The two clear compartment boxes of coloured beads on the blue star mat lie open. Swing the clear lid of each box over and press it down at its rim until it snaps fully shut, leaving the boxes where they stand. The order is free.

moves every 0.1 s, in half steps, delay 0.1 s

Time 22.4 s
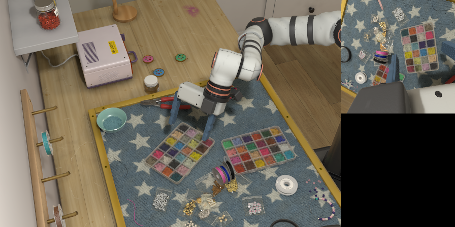C549 R509743435473587460417500556096e556717514

done
